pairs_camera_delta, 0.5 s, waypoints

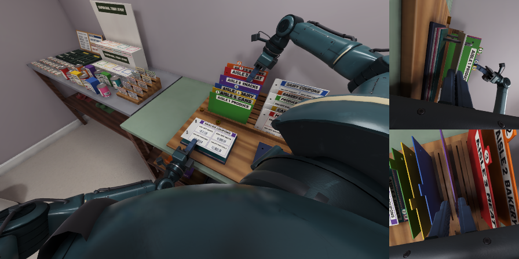R 258 -240 616, -30 50 82, 50 -65 57, 16. L -3 55 560, 49 -66 58, 0 -66 -75, 2. Base. Head -35 49. Camera 515, 0 -66 -75

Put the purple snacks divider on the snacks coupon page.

R: position x=+1 y=+17 z=+18 rotation rx=+0.2 ry=+0.0 rz=+0.0 | L: position x=+0 y=+6 z=+7 rotation rx=+0.1 ry=+0.0 rz=+0.0 grip=-2
